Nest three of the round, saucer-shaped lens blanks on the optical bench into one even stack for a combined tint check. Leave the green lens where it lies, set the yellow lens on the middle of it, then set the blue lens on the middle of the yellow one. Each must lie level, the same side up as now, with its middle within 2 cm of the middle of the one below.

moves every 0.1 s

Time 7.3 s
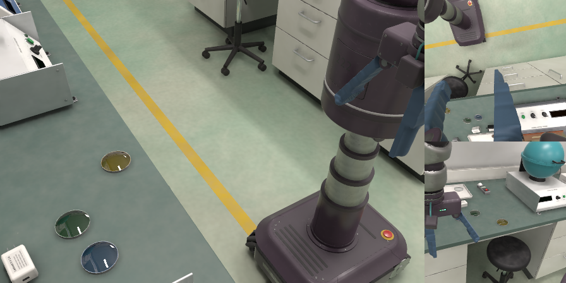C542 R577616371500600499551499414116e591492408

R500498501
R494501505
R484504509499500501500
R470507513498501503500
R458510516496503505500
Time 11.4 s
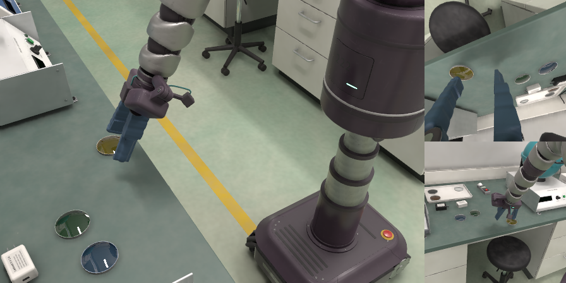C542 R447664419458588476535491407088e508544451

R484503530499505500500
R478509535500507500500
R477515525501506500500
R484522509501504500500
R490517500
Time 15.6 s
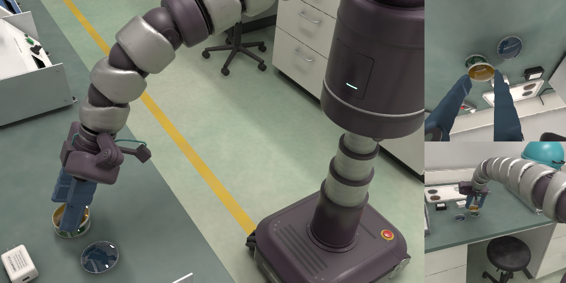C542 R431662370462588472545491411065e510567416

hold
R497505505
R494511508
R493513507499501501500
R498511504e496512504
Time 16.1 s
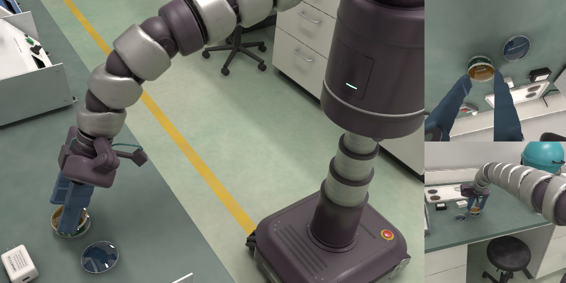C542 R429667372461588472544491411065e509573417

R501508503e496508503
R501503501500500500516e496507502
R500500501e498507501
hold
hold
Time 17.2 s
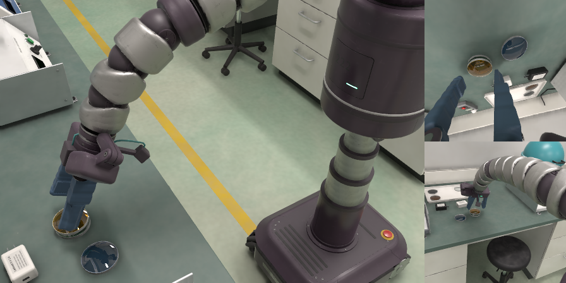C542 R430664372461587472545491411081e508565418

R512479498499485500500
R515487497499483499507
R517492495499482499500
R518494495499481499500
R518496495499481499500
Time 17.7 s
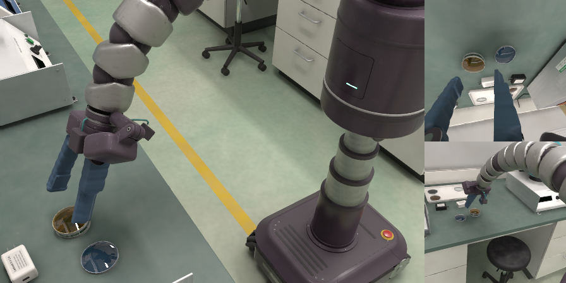C542 R439657369471587460571492430088e505555426

R519499494498481499500
R520500494498481499500
R520500494498481499500
R520501493498481500500
R519502494498481500500
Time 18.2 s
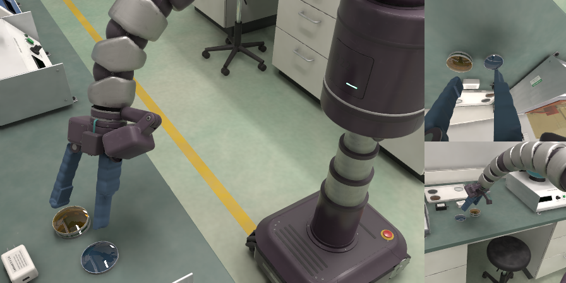C542 R448658366485586451590492458088e502556431

R519503494498481499500
R516505494498482500500
R514509494499486500500
R511511494499491500500e498521498
R507509496
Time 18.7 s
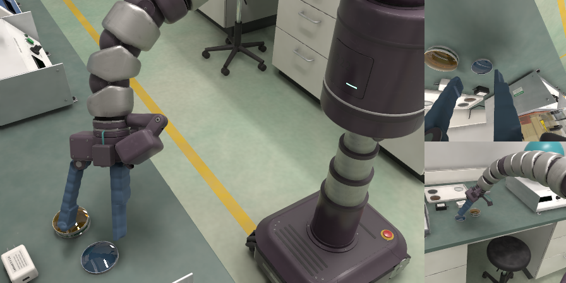C542 R456663363499586449598492485088e499564432

R502504498499499500500
R500500501
R500499501
hold
hold
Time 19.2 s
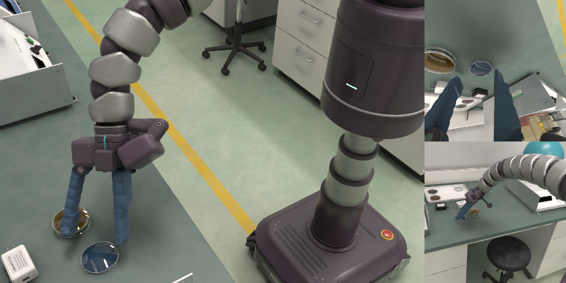C542 R457664363500586448599491486088e499566432

R499506496
R497513491499500500500
R497518488
R499519489
R500514492
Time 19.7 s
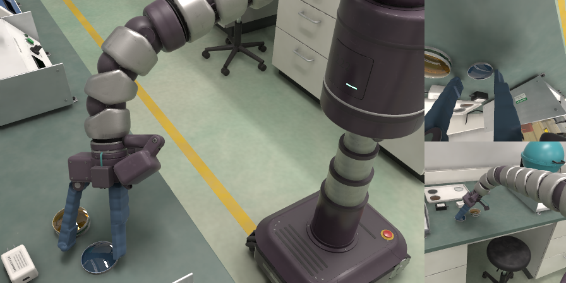C542 R455670359501586448599491486088e500581429

R501506495
R500501499
hold
hold
R502498501500500500500
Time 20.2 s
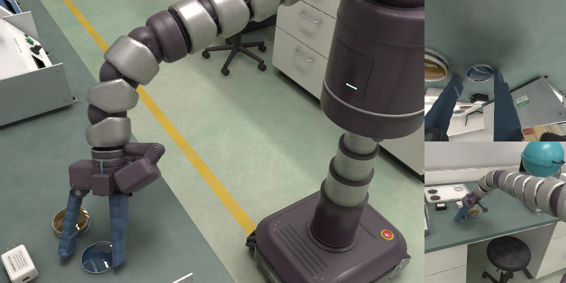C542 R455674357500585448599491486088e500584429

hold
hold
hold
R502498500
hold
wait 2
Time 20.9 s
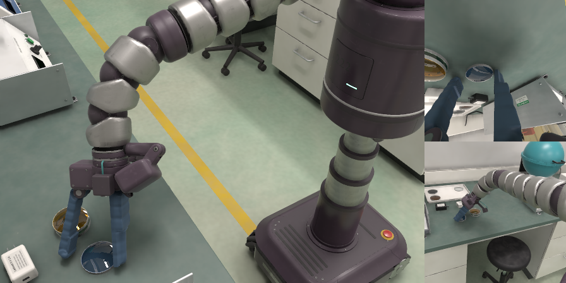C542 R455674357500585448599491486088e500584429

R499498500500500500471e504515497
R498497500e506520496
Re505516498
hold
hold
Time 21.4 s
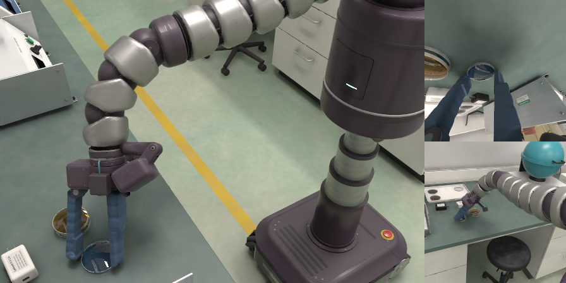C542 R454673357500585448599491486067e502588428

R502499501
hold
R502499500499500500490
hold
hold
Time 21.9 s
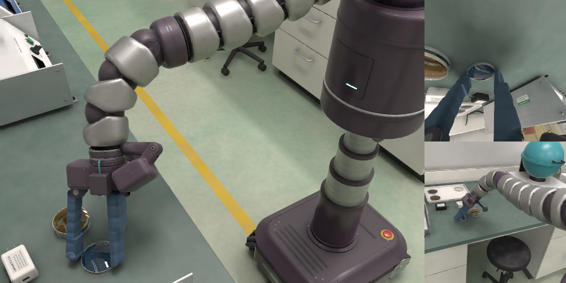C542 R454673357500585448599491486067e502590428

R502492503500500500500
R501483505500501500500e492461502
R498477509501505500500e492455507
R494474512501509500500
R491478511501512499500
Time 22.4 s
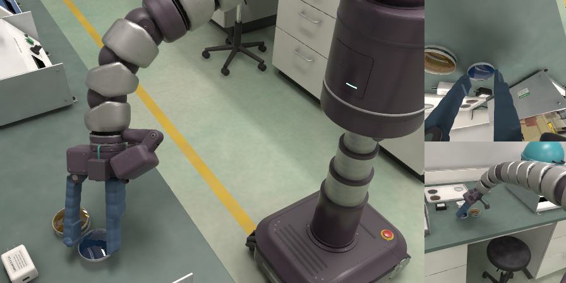C542 R453666360496585447597491478066e499570430

R487481510502515500500
R485486510502516500500
R483488511501517500500
R482491511501517500500
R481493511501517500500
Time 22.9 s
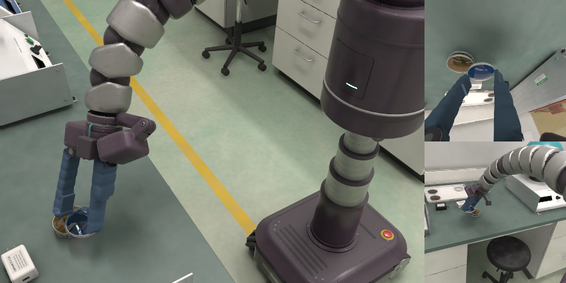C542 R443659366481585451586490450066e501559430

R481494511501518501500
R480494512501518501500
R482494511501514501500
R484497510501510501500
R489499506
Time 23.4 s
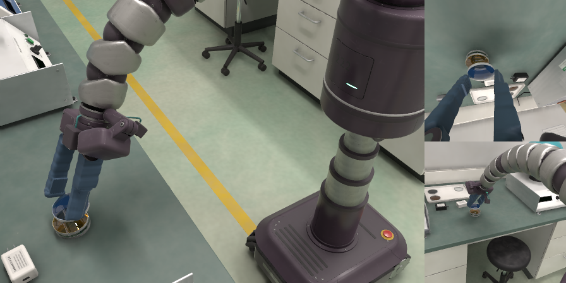C542 R433658372469586459569491428066e502558428

R496501503500502501500
R500500502
hold
hold
hold
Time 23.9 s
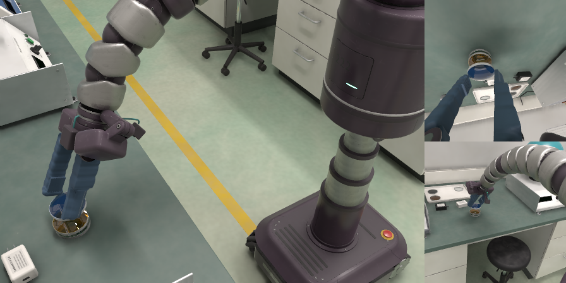C542 R432658373467585459568491427066e502559428

hold
hold
R500499501
hold
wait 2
R500506501
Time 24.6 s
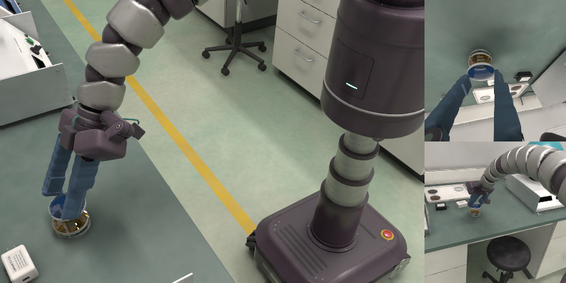C542 R432659373467585459568491427066e502559428

R498513500
R498515499
R499512500
R500507501
R501502501499500500515
